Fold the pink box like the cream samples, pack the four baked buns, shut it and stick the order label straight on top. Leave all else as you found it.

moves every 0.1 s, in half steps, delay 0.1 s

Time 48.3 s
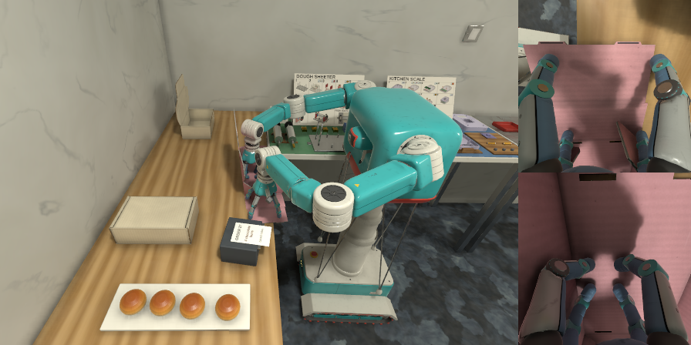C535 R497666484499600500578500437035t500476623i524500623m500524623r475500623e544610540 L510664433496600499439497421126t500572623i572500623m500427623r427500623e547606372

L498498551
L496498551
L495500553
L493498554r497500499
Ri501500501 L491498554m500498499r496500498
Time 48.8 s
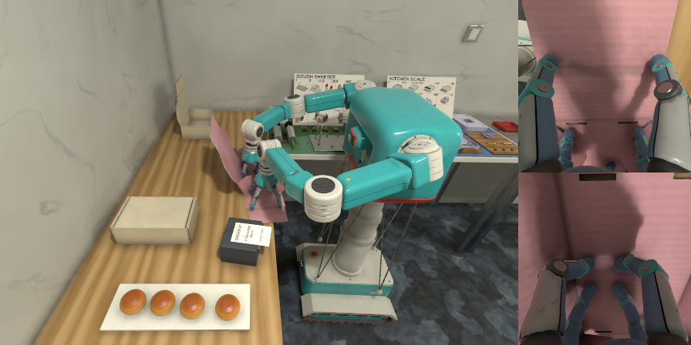C535 R497666484499600500578500437035t500476623i524500623m500524623r475500623e544610540 L510664446496600499439497421126t500572623i572500623m500429624r431500625e543607383

L492498548r495500498
L495498530m500496498r495500498
L499498504r495500498
Rm500506502 L502500463r495500498e508492465
L506500429m500497499
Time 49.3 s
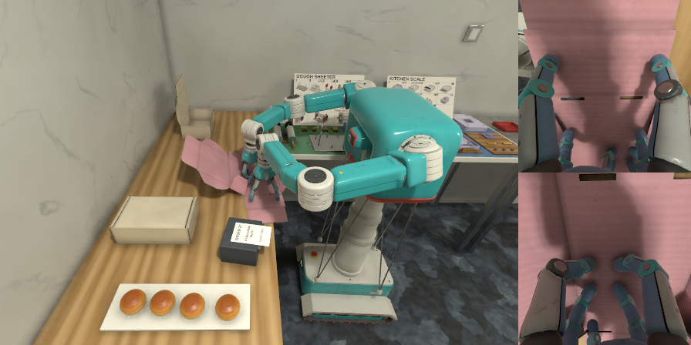C535 R497666484499600499578500437035t500476623i524500623m500524623r475500623e544609540 L509664453496600499438497421126t500572623i572500623m500428623r428500623e542607386

L509500413
L509500419
L504498451m500501501r500500499
L501498484m500502501r502500501
hold
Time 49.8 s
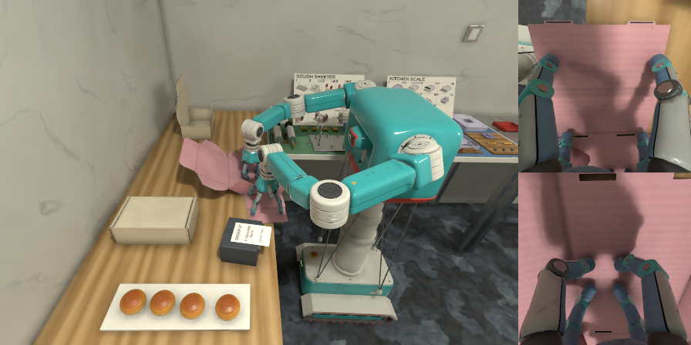C535 R497666484499600500578500437035t500476623i524500623m500524623r475500623e544609540 L511664436496600500438497421126t500572623i572500623m500426623r426500622e547605372

hold
hold
Lr501500500
R503518503t500495500i506500501m500511502r496500500 L498494499t500496500i496500500m500504500r505500500
R510496503t500485499i516500500m500521501r486500500 L498468501t500488500i488500500m500512500r512500500
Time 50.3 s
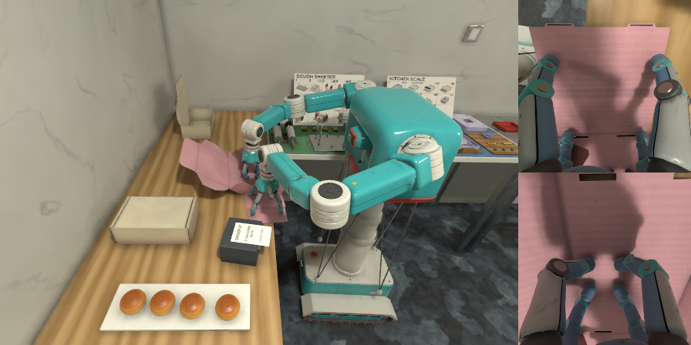C535 R497666484499600499578500437035t500476623i524500623m500524623r475500623e544609540 L511664436496600499438497421126t500572623i572500623m500427623r428500623e547605372

R517470507t500492500i509500501m500514502r492500501 L499440502i488500500r512500500
R518450511t500490500i513500500m500520500r488500500 L503424505t500490499i489500499m500511499r511500499
R515444519t500489501i513500500r486500500 L503424505t500494500i489500500m500511500r510500500
R512450529501500502500t500481500i519500499m500515498r480500499 L500434508t500495500i489500500m500511500r511500500
R510456536499498502500t500477500i523500500m500518499r476500500 L498444514t500495500i488500500m500512500r512500500
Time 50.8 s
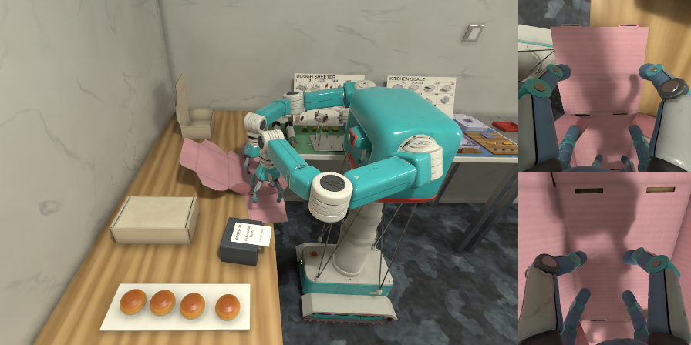C535 R500657488499600500578501437074t500458624i542500624m500546624r459500624e544605548 L511648437496600499438497421100t500557623i555500623m500444623r445500623e546597373

R510458538499498502500t500473499i526500499m500523499r473500499 L497460526t500494500i488500500m500511500r511500500
R512460539t500480500i521500500m500519500r479500500 L495478538t500493500i488500500m500512500r512500500
R510460538499500502500i513500499r487500499 L493490544t500492500i488500500m500512500r512500500
R509462542t500495500 L492494543t500491500i488500500m500512500r512500500
R506468545499498502500m500501500e506480543 L491494545t500491500i488500500m500512500r512500500
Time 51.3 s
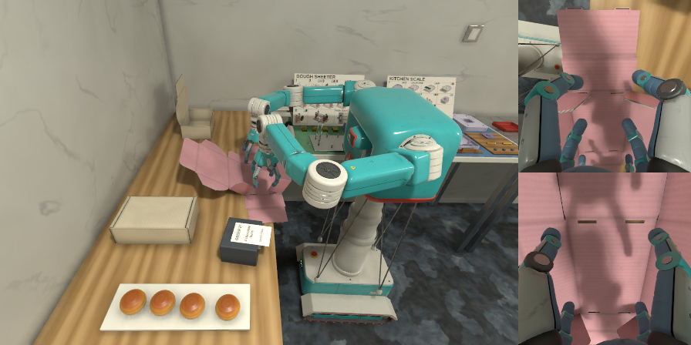C535 R503646498497600500578502438126t500428623i572500623m500572623r428500623e544601559 L509641446497600499438497421073t500547623i538500623m500461623r462500623e542594382

R502472549t500500499 L491494545t500489500i488500500m500512500r512500500
R501480554t500501500 L493496546t500488500i494500500m500506500r506500500e490492543
R498486558 L493496544t500488500i495500500m500506500r506500500
R496494563 L492498541i498500499m500502499r502500499
R493500567 L491502537t500493498i487500496m500514496r514500496
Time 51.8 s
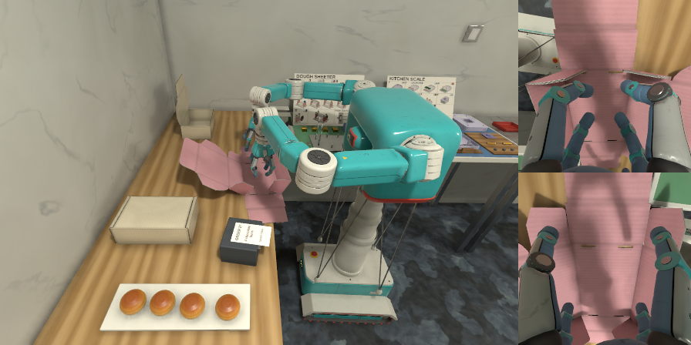C535 R502641512496600499579503438126t500427623i572500623m500573623r428500623e548598572 L506640458496600499438497421044t500531623i526500623m500473623r474500623e539593394

R490502570 L492506535t500497500i499500500m500502500r501500500
R490502570 L493510531501500498500t500493498i492500497m500508497r508500497
R490502570 L494514527t500485495i484500492m500516492r516500492
R490504570 L493516525t500499500i504500501m500496501r496500501
R489504568 L493518525t500504502
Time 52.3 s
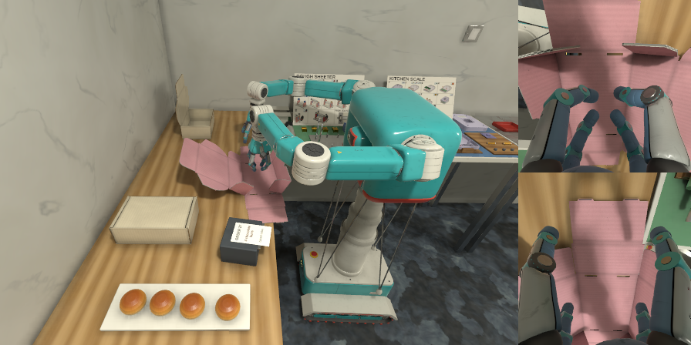C535 R499642531496600499579502438126t500427623i572500623m500573623r428500623e553599583 L504643466497600499438498421017t500518620i512500618m500487618r488500618e538595403

R488506563 L493518525
R481508551 L491518524
R473516536 L491520522501500498500
R466524517 L493524523
R462530503 L491532522
